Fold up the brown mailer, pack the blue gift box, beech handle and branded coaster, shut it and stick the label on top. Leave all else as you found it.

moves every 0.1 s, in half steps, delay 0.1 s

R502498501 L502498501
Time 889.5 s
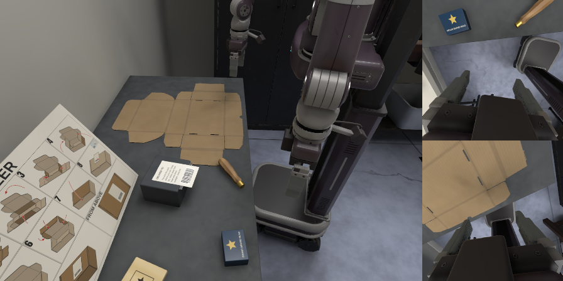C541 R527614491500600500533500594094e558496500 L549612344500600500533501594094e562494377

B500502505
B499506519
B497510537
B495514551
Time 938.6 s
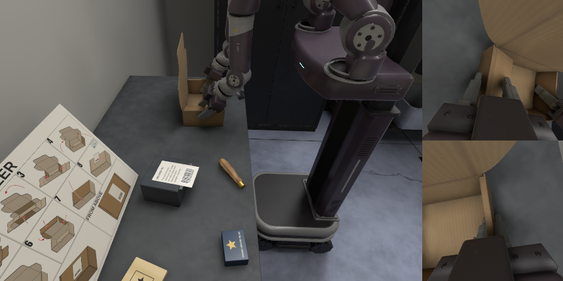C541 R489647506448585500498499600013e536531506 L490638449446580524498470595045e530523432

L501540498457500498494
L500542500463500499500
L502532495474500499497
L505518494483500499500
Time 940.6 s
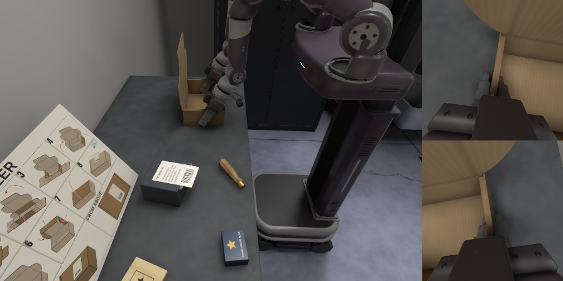C541 R489647507448585500498499600013e536532506 L491648445448585492497508600017e531530444

L499524497
L499522497497500503500
hold
hold
R500492500498500504521 L498500499506500505518
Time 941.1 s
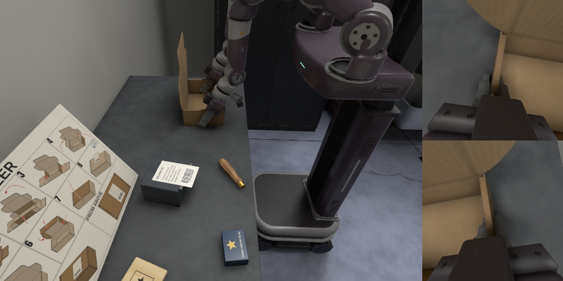C541 R489647507448585500498499600013e536532506 L491649445449586492497507600016e530531444

R501474503 L498476504515502505500
R504436502501500503500 L501434503518504504500
R510402502504502502500 L512400499521504498500
R516390507506502501500 L518392490522506495500
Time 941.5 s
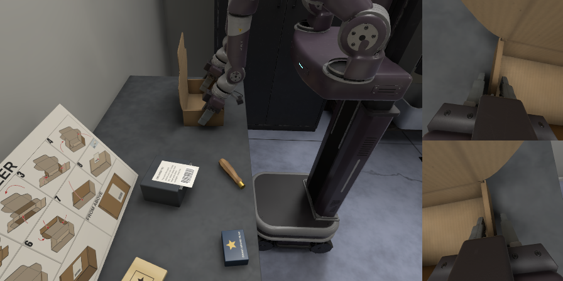C541 R490638508447585500498499600034e541520506 L491639446449586503499496600034e533518437

R513394515509496500540 L520400476521500492540
R509414528523474497540 L528430447521472483540
R510436542539450496524 L535464422520444474521
R510452555549436494500e519476511 L540488406517432472500e499468449
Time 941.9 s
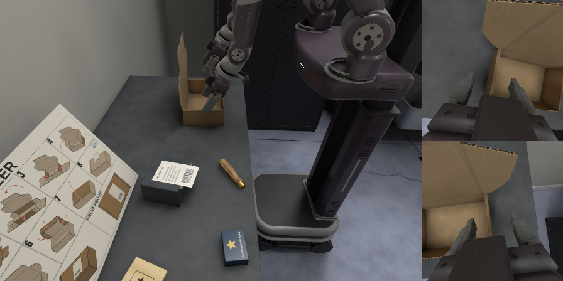C541 R493619511447585504490490599074e549506507 L495622440455588513492481598074e539504427

R511460564553432493500e529472524 L543500399514430473500
R508464565554430492500e524478524 L544506397511428476500e497492468
R505468562552430491500 L542508396508430477500
R493474554542430495500 L533510398506444481500
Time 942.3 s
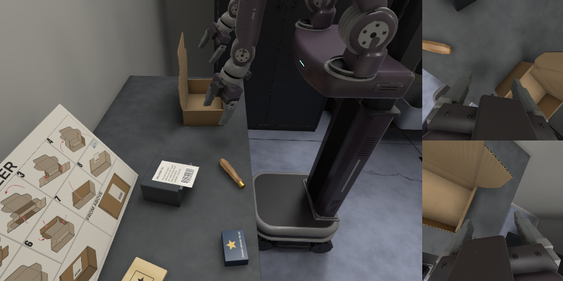C541 R495609525448585510439455565088e556498513 L505622416470595502435478573085e539499412

R484482545529430498500 L525514401501460487500
R471488540520426505500 L517516398498468490500
R461492533511420514500 L514518392498470490500
R457496527510418522500 L511520389500472491500
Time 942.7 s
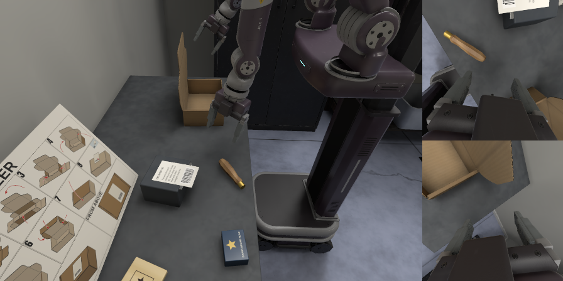C541 R491605534445583501418446520088e552497522 L509625398479598497416483552085e538501401

R456498524511420529500 L510520390501474492500
R471498515507442523500e488530541 L513520388501474492500e513530427
R490498507e491518525 L515520384501472492500e516532426
R498496499500496504500 L518520383501472492500
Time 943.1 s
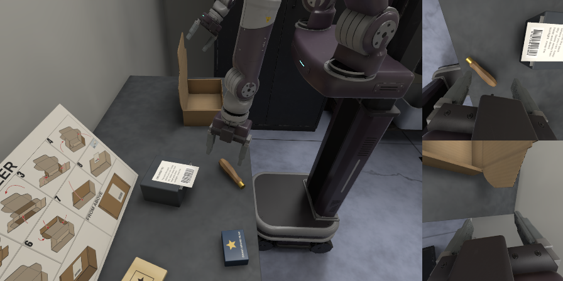C541 R482605540439575474430434472088e547503535 L510629375486599495407489534085e539506386

L513518383503472493500
R501500498 L512520387503472493500
L511520389503472493500
L510520390503472493500
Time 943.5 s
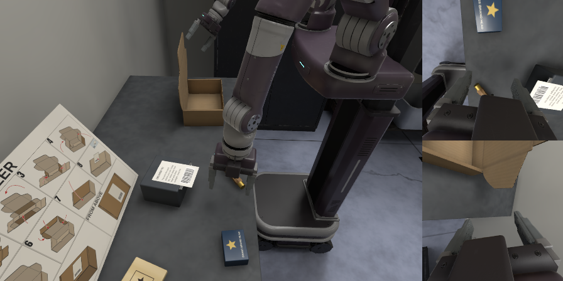C541 R481605539438574473432433471088e547504536 L513634350493600496401494514085e541514370

L510518390503474493500
L510514406502478495500
L508512429502482496500
L507506459499490497500
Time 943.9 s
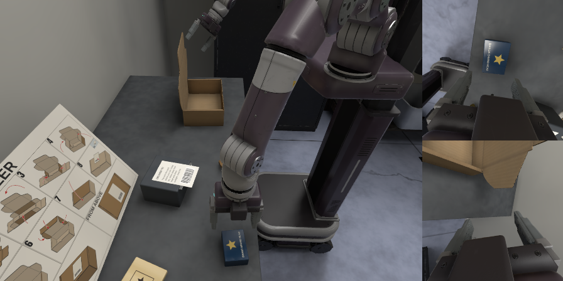C541 R481605539438574473432433471088e547504536 L514638328499600500400499495085e544524357

L505500485498496499500
hold
hold
hold
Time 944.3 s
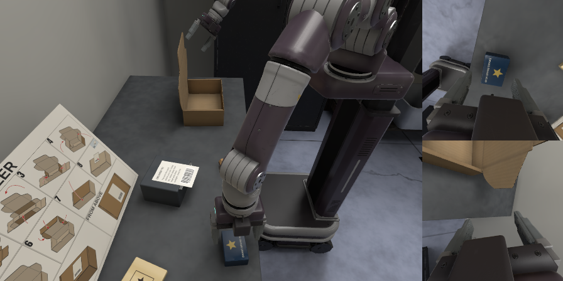C541 R481605539438574473432433471088e547504536 L515639322500600500400500490085e544527354

hold
hold
L503496499
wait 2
Re490498507 L497528501
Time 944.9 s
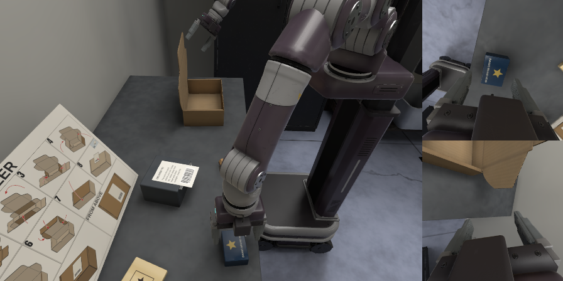C541 R481605539438574473432433471088e547504536 L515639322500600500400500490085e545527354

L494554499500502500500
L496554500
L500540500
L502518501
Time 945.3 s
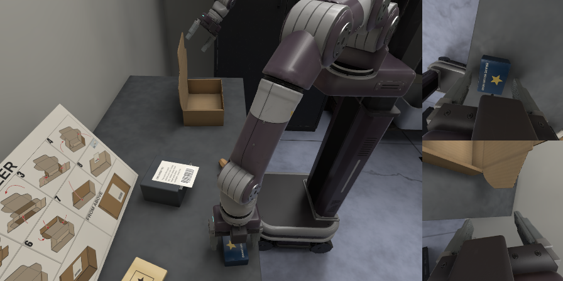C541 R481606539438574473432433471088e546503537 L514648322501600500400501491085e543535353

hold
hold
L502498501500500500463
hold
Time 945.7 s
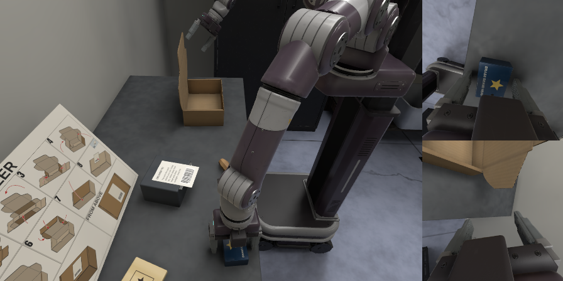C541 R481605539438574473432433471088e546503537 L514650322500600500400500491085e543537352

hold
hold
hold
hold
L502450501500500500490
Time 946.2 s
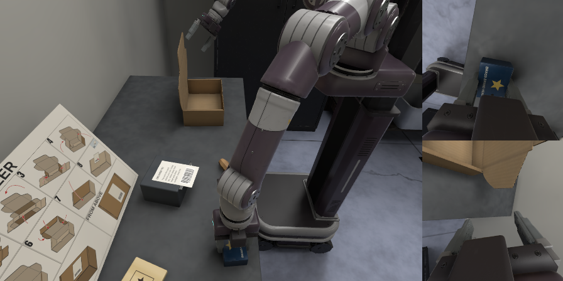C541 R481605539438574473432433471088e546503537 L514651322501600500400501491054e542537352

L500402504
L498386519500502500500
L498398539500508500500
L493428569501520498500
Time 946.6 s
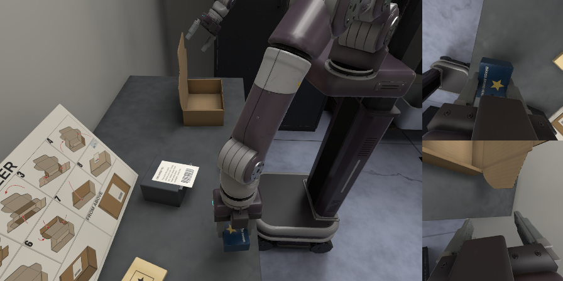C541 R481605539438574473432433471088e546503537 L513632325500600499400500492054e544523355

L487462597503528499500
L486484610503532499500
L486490614502532501500
L488492615502532501500
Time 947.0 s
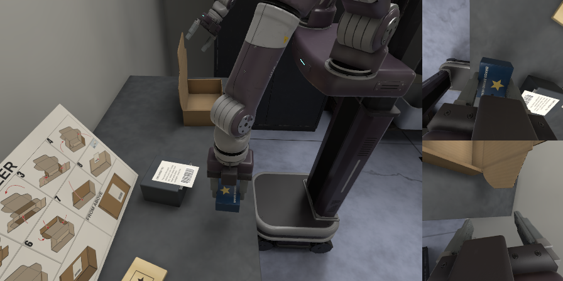C541 R481605539438574473432433471088e546503537 L510625348500600499401500516054e541509371

L488492613502532501500
L487494612500532500500
L486494614501532498500
L486494614503532499500
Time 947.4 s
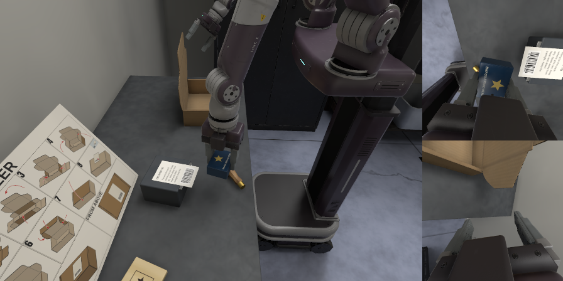C541 R481605539438574473432433471088e546503537 L507624370500600498407501536054e538505382

L488494613502532501500
L487494612502532501500
L487494612502532501500
L487494612503530499500
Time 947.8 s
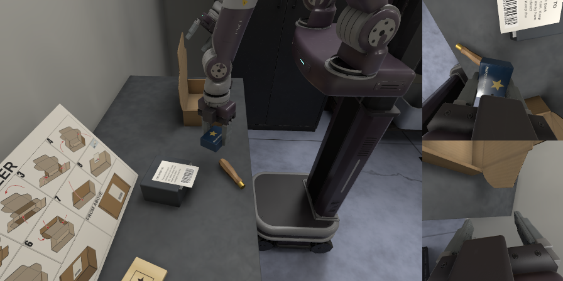C541 R481605540438574473432433471088e546503537 L503623398500600498420501560054e535503402

L487494612503530499500
L485494612502532501500
L484494613504532502500
L487494612504532500500
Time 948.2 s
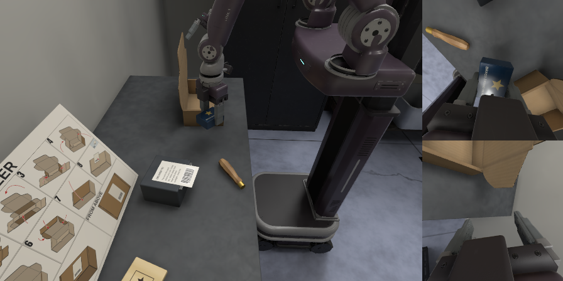C541 R481605540438574473432433471088e546503537 L500622419500600498434501575054e534503414

L487494612502532501500
L485494612502532501500
L485494612502532501500
L485494612502532501500
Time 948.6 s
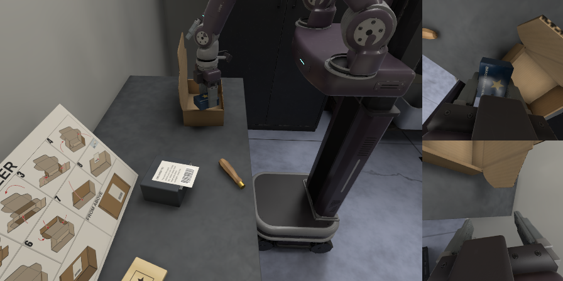C541 R481605540438574473432433471088e546503537 L496621447500600499456501590054e535507432

L487494612502530501500
L486494614503532499500
L485494612503532499500
L485498612504532502500
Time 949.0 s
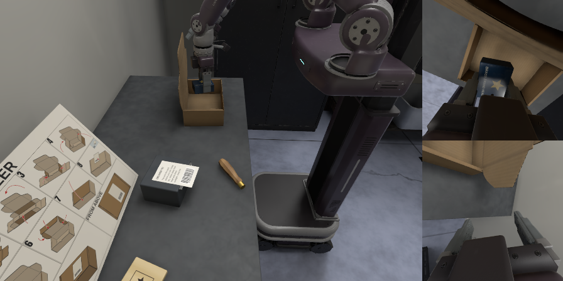C541 R481605540438574473432433471088e546503537 L493620468501600499476502597054e535512442

L485506607504532502500
L487538586502526501500
L491574559502516501500
L493598530
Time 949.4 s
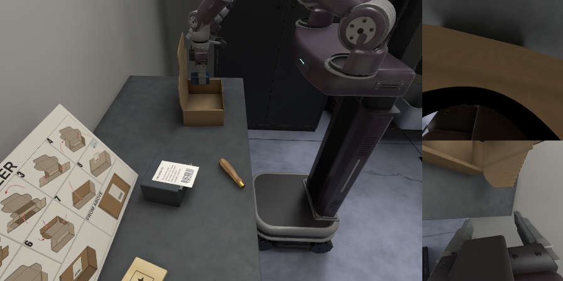C541 R481605540438574473432433471088e546503537 L490626489501600499496501600054e535525454

L496604509
L498586499
L501562498
L503532499501502503500
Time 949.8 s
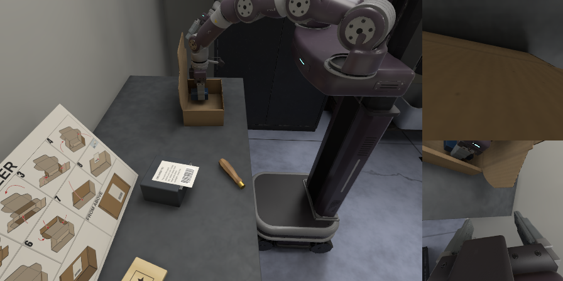C541 R481605540438574473432433471088e546503537 L489647492501600499497501600054e533546457

L502510501501502503510
L501498498502500501509
hold
hold
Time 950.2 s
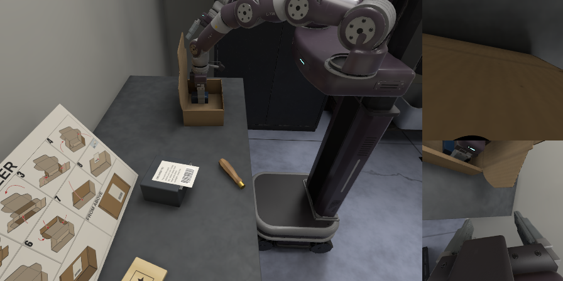C541 R481605540438574473432433471088e546503537 L489649492500600500498500600063e533550457

hold
L503498499
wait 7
L506450496
L512402497
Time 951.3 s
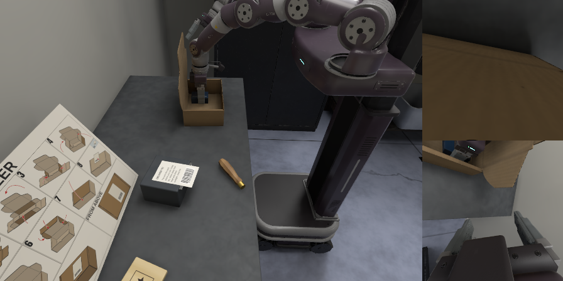C541 R481605540438574473432433471088e546503537 L489649492500600500498500600063e533550457

L516384494
L516392483498496499497
L513414451498482499500
L513442418498466499500
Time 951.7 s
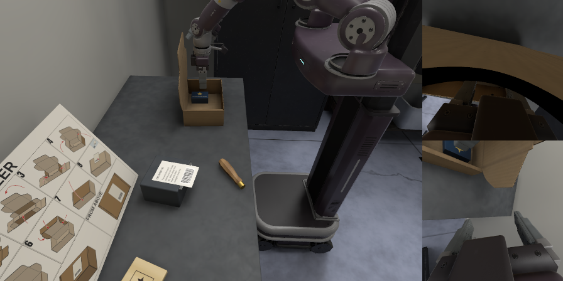C541 R482605540438574473432433471088e546503537 L492628490499600500497500600060e535528455

L514472397499458497500
L513492388499456497500
R503498499500500500500 L514500386498454499500
L515500384498454499500
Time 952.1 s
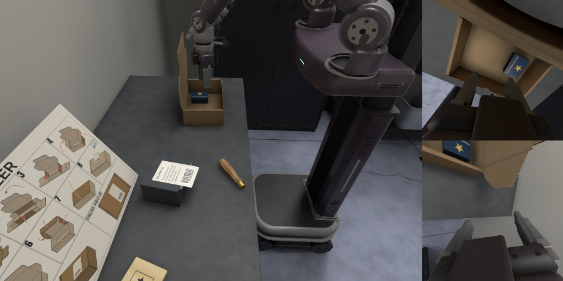C541 R481605540438574473432433471088e546503537 L494620470500600501469499595060e536513444

L513500383498454499500
L512502385498454499500
L512502385498454499500
L513502383498454499500
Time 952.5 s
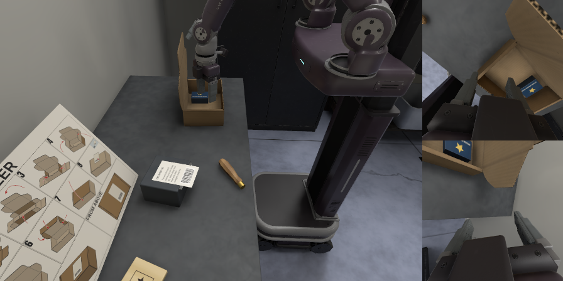C541 R482605540438574473432433471088e546503537 L496621446500600500438499579060e535507431

L514504386498454499500
L514506386498454499500
L520512388498448499500
L529522392498440499500
